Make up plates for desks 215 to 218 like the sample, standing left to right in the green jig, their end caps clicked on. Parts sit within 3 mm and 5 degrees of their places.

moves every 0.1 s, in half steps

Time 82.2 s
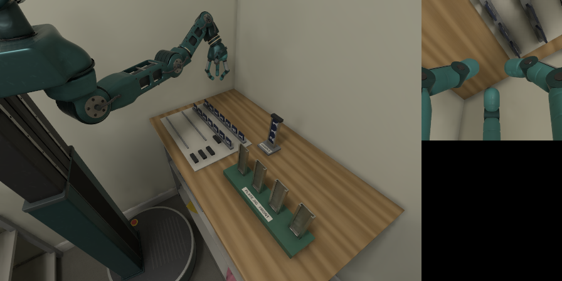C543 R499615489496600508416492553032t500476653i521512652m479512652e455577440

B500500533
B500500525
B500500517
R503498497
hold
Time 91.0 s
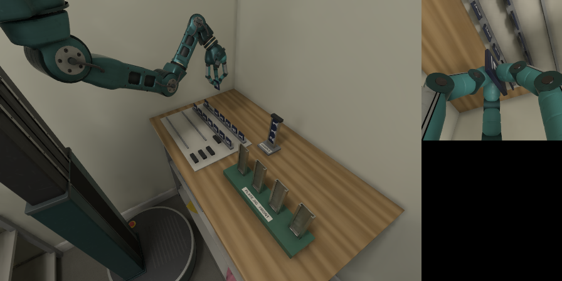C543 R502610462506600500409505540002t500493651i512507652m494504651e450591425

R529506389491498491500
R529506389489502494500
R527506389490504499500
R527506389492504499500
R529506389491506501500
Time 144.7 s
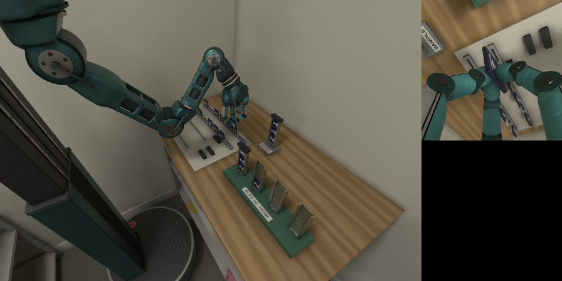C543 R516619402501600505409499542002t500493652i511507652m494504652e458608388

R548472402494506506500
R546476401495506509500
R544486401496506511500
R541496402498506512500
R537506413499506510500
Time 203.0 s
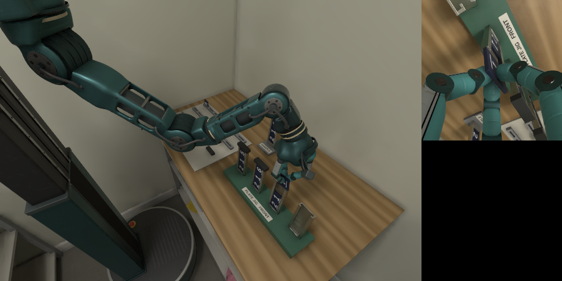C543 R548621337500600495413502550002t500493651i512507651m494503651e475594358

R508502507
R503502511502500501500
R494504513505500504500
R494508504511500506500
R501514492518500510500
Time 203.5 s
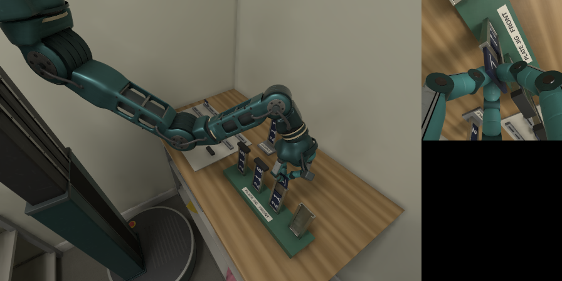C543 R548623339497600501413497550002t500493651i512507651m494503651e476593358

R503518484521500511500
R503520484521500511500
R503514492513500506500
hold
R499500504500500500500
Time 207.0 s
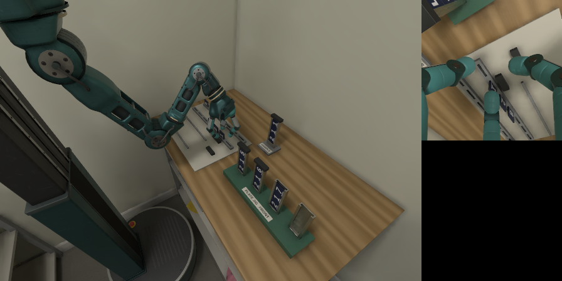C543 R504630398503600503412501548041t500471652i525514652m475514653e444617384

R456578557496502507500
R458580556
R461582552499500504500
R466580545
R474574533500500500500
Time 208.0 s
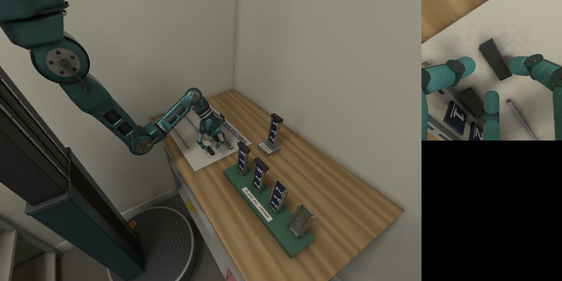C543 R492661413500600500413500549041t500471652i525514652m475514653e427623383

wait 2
R500500500
R498508499
R498520499
R497530501
R497532501
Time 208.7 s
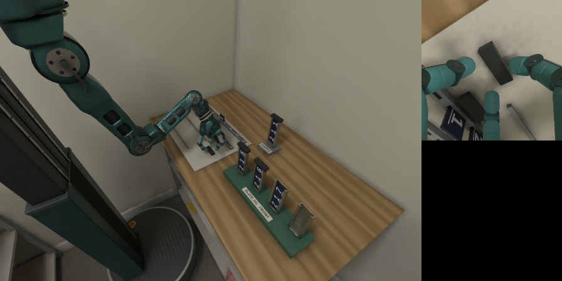C543 R492665413500600500413500549041t500471652i525514652m475514653e426623382

R498530499
R501522498
R500514500
hold
hold
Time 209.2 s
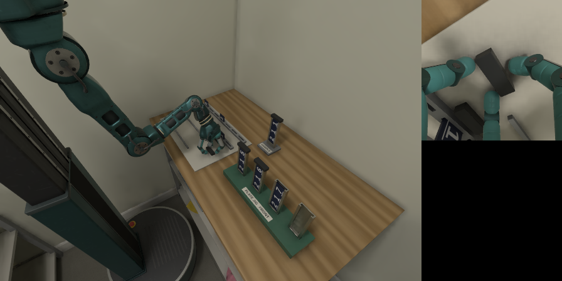C543 R492669413500600500413500549041t500471652i525514652m475514652e425624382

Rt500503500i498499500m502499500
Rt500508500i493496500m507496500
Rt500502499i498499499m503498499
Rt500508497i491495497m510494496
Rt500513495i486492494m515491493
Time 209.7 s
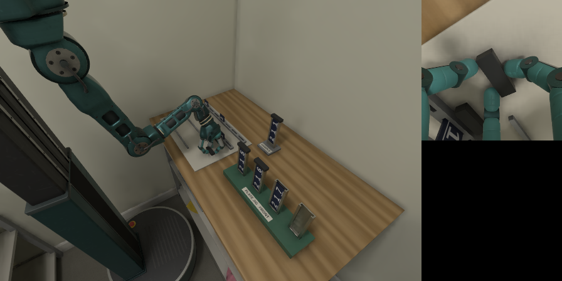C543 R492670413501600500413500549028t500477651i519511651m482510650e425624382

Rt500515495i485491493m515491493
hold
Rt500506497
hold
hold
R501478498
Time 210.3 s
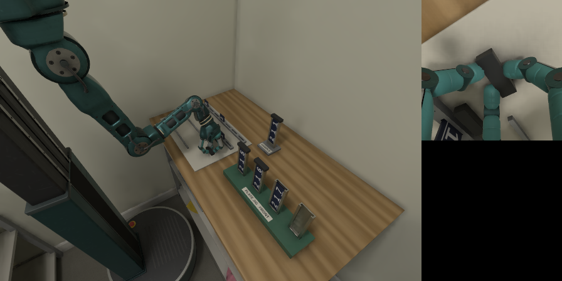C543 R491669413500600500413500549021t500483649i519511651m486508649e425624382

R504454495
R512426489498500499500
R518412479495500503500
R528408467495500503500
R537410458493500502500
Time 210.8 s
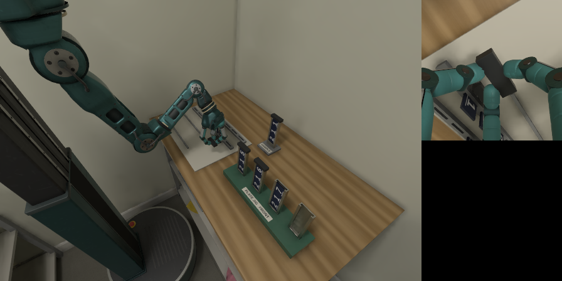C543 R495651409499600498413500549020t500483649i519511651m486508649e431622385

R541414453491500503500
R544416449491498503500
R547418448491498503500
R548420446489498503500
R551428441488498504500
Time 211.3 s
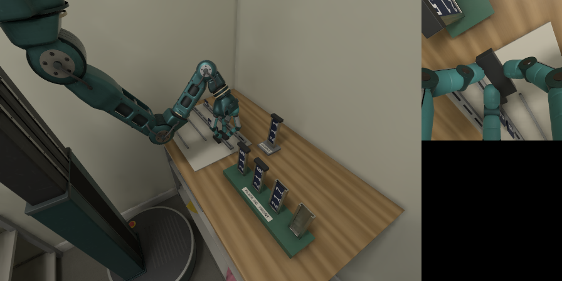C543 R508627394497599489412502547020t500483649i519511651m486508649e447615388

R556440434489500507500
R563460426489500509500
R567476421487502513500
R568488417489502515500
R570492418489502515500
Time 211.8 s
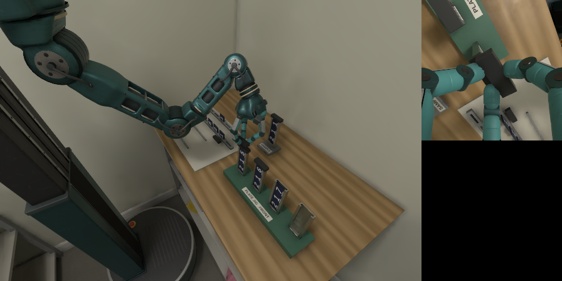C543 R524619373485597479412497548020t500483649i519511651m486508649e465604383

R570494418489502515500
R569494420489502513500
R567498419490502511500
R563504424491502509500
R556514434491500508500
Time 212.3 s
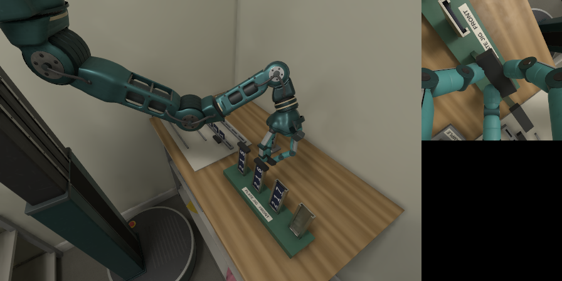C543 R541618352472591471414490551020t500483649i519511651m486508649e480589375

R547522448492500504500
R533524465493500502500
R522522478
R511514491
hold
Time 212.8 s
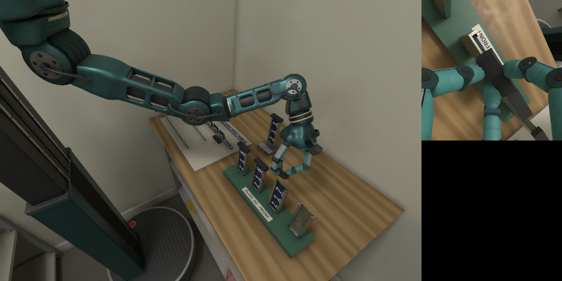C543 R548623345470590468415490551020t500483649i519511651m486508649e485580371

hold
hold
R505508491
R510514478502502501500
R511514472
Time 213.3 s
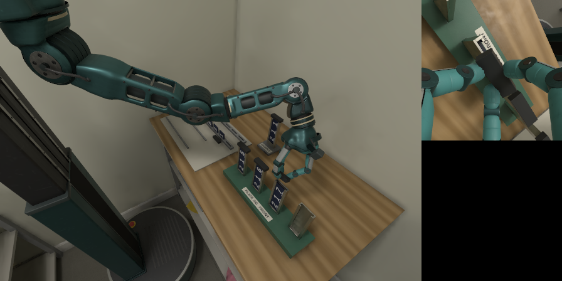C543 R549625343470590468415490551020t500483649i519511651m486508649e485579370

R510512476502502501500
R506514487
R503514497
R499510502
R498504499
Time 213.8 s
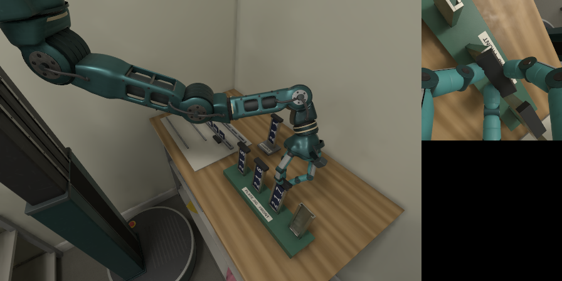C543 R550628340469590469415489552020t500483649i519511651m486508649e487576368

R495502496503500499500
R491500490504500495500
R492498487506500487500
R496498486510500482500
R497498489515500475500
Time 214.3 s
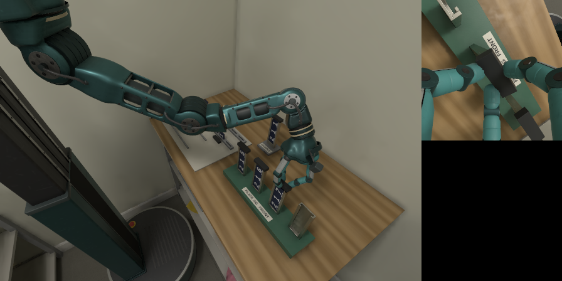C543 R549628338477594473414493551020t500483649i519511651m486508649e482585365

R494498492518500472500
R494500494520500473500
R496502494521502475500
R499504497519502487500
R502504501518500497500
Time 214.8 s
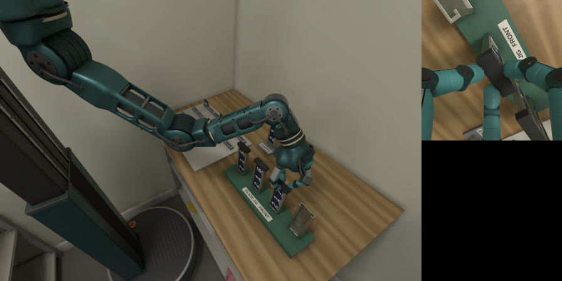C543 R549628337497600492414502552020t500483649i519511651m486508649e474596360

R503502503517496506500
R503502505515496507500
hold
hold
hold
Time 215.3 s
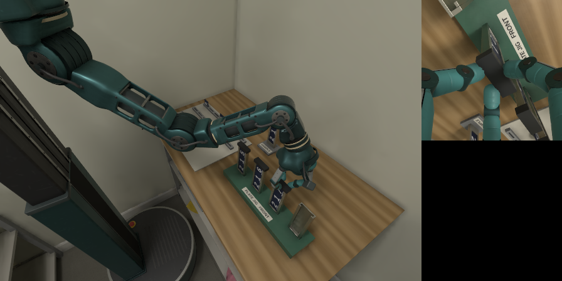C543 R549629338494600500414495550020t500483649i519511651m486508649e476593357

R498504499
R500508500
R500508500
R500508500
hold
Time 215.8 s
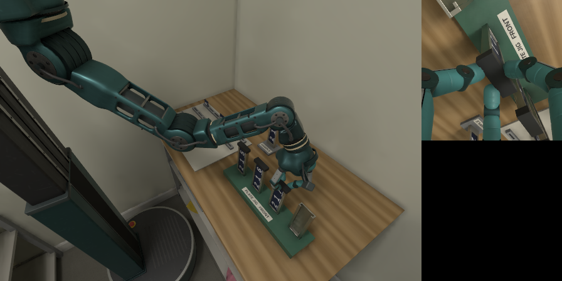C543 R549630338495600499414496550020t500483649i519511651m486508649e476593357

hold
hold
R500496500
R500488500
R500488500
hold
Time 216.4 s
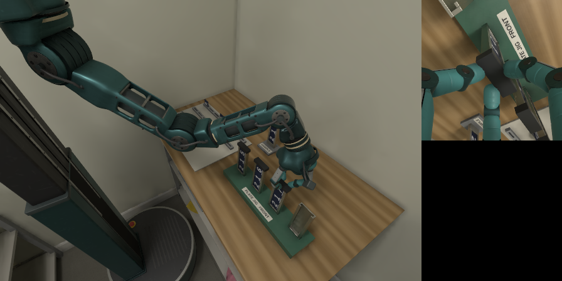C543 R549628337494600499414495550020t500483649i519511651m486508649e476593357

hold
hold
hold
R500504500t500505498m509495496
R500508500t500501500i491495496m504498498
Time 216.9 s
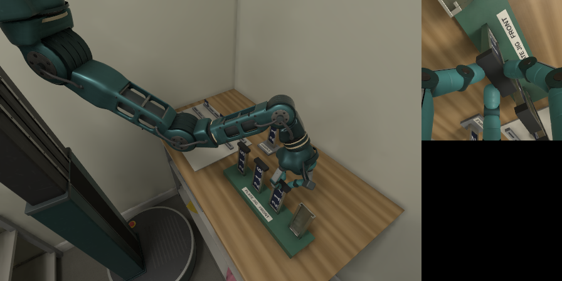C543 R549629337494600499414495550020t500483649i519511651m486508650e476593357

Rt500492502i500500499m494503501
Rt500487503i507504501m488507503
R500496500t500487503i508504502m487507503
R500492500m490506502
R500484500t500497500m496502500
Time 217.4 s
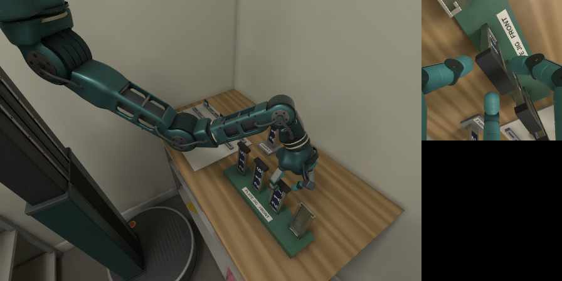C543 R549628337494600499414495550046t500469653i527515653m473516653e476593357

R500476500i501500500
R499472502
R499472502
R500480500
hold
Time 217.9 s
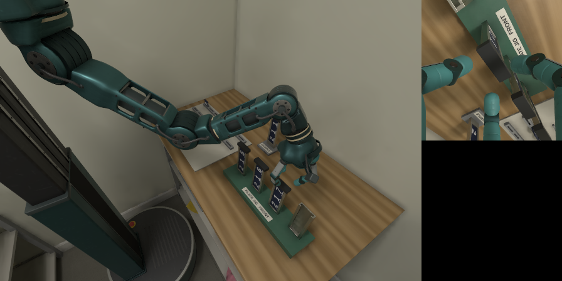C543 R549622338494600499414495550046t500468652i527516653m473516652e477591357

hold
hold
hold
R490496522t500502500i497498499m501499500
R478492546498500499500t500505500i495497499m503498500
R468490571496498499500i495497500
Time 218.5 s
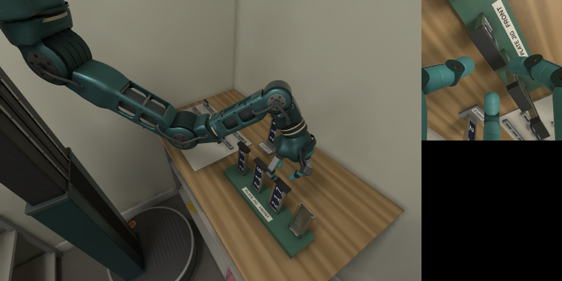C543 R546621343495600499414496550040t500472652i524514652m475515652e476593360

R460490588496498501500t500505500m503498500
R456490599496500501500m503498500
R454494600494500500500t500501500i498499500m501499500
R454496600494500498500t500505498i493496497m506496498
R454498600496500501500t500501500i499499500m501500500
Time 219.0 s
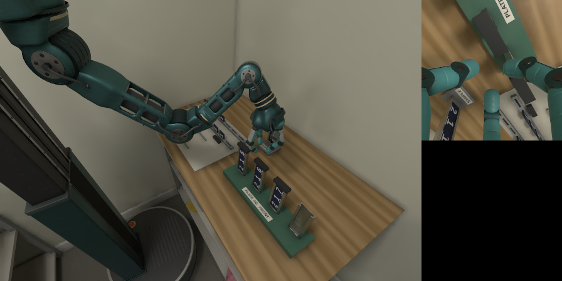C543 R534619369497600494413501550028t500477651i518511651m480512651e469601374

R454502600496500501500t500504499i495497498m505497499
R454506600496500501500t500498501i503502501m499501501
R454514599496500501500
R457520597496500499500m498501501
R457530595496500499500i502501501
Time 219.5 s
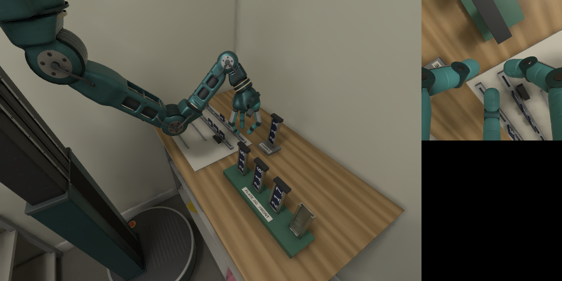C543 R523623395498599489413503550031t500476652i520512652m479512652e461606389

R457536595496500499500
R456540593496500501500
R458540594496500501500
R458540594494500498500
R458542594
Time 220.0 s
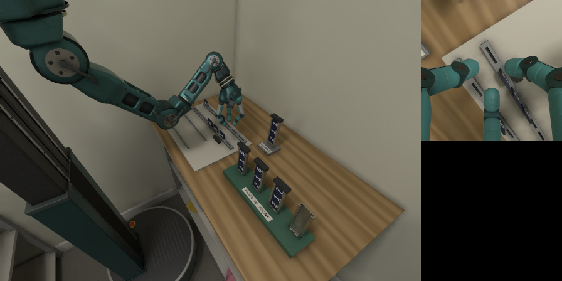C543 R511633420499599484413507549032t500476652i521512653m479512652e451608400

R456542593496498499500
R457540591496498499500
R459542590496500499500
R464544583496500499500
R471548566
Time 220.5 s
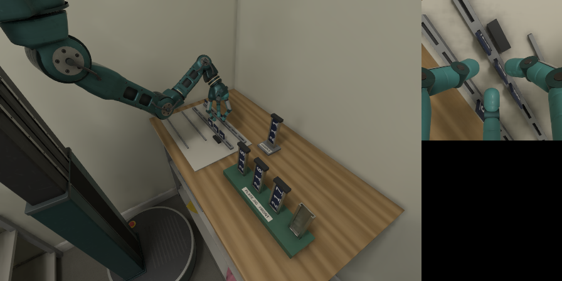C543 R501645443500598480413510548032t500476652i521512653m479512652e445605412

R478552546500500500500
R487548525
R494538511
R499520502
hold
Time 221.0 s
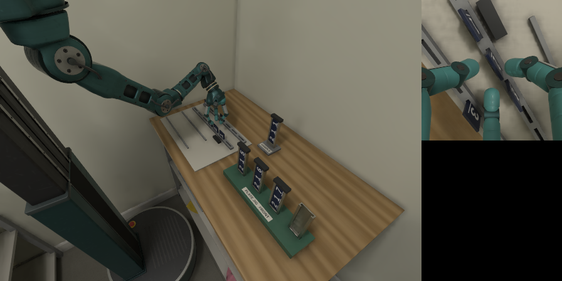C543 R499654448500598480413510548032t500476652i521512653m479512652e443604415

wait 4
R501500498
hold
hold
hold
R500516500t500504500i496497500m504498500
R500530500
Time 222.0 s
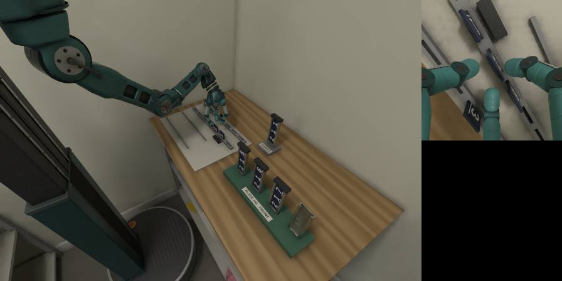C543 R499655447500598480413510548030t500477652i521512653m480512652e443604415

R501536498t500505500i495497500m504498500
R500532500t500504500i495497500m504498500
R500526500t500504500i495497500m504498500
R500516500t500504500i495497500m504498500
Rt500504500i495497500m504498500
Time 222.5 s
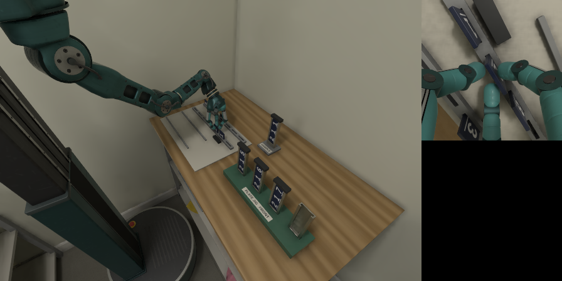C543 R499662447500598480413510548017t500483652i514508653m485509652e443604415

Rt500504500i495497500m504498500
R500500500t500505500i495497499m504498500
Rt500499500i499500499m505497500
Rt500499500m505497500
Rm506497499
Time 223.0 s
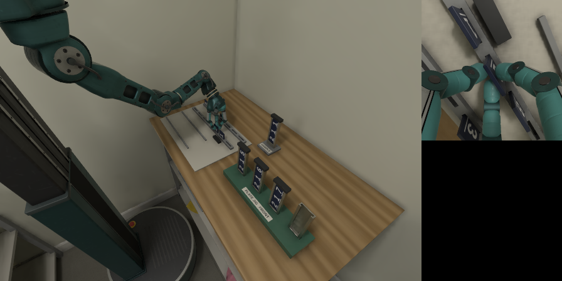C543 R499663447500598480413510548009t500486653i511506653m489506653e443604415

Rt500504498i494496497m504498497
Rt500509497i488493494m509495494
Rt500512495i483490491m513493491
R500496500i484491491
R500476500
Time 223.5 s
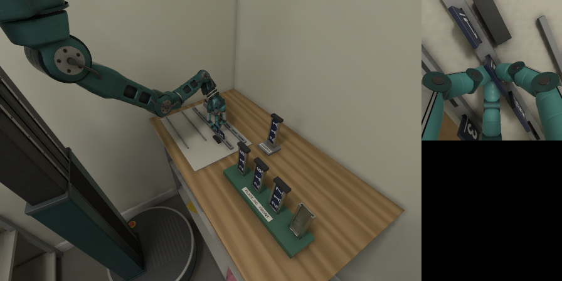C543 R499662447500598480413510548003t500491651i511506653m493504651e443604415

R501450498
R505422491
R511408479501502503500
R522412453501504504500
R532426429
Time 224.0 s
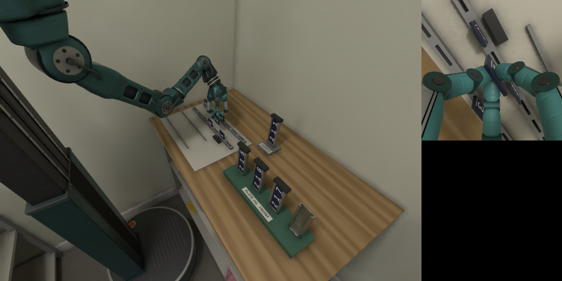C543 R501643442499598481414508550003t500492651i511506653m493504651e445605413

R539442414496502501500
R543450411
R543454409496500499500
R542454406494498498500
R542454406495500496500
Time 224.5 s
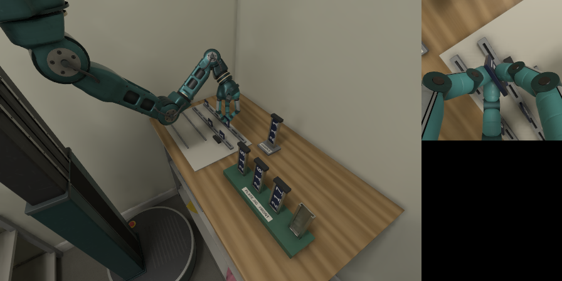C543 R512630419499598479414510550003t500492651i511506653m493504651e452606403

R544454407495500496500
R543452409493500496500
R543452409494500494500
R546456408494500494500
R546462406494498494500
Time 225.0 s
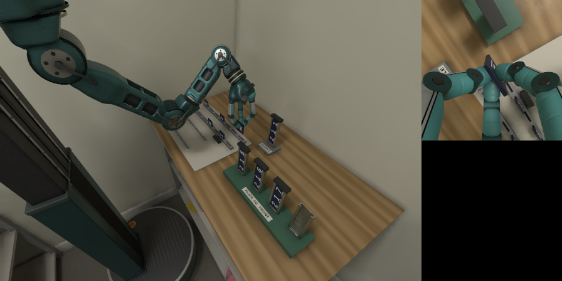C543 R522618397503597475414515549003t500492651i511506653m493504651e460605394

R545472403493498496500
R544484401494498498500
R547492398494500498500
R547496398494500498500
R547496398494498498500
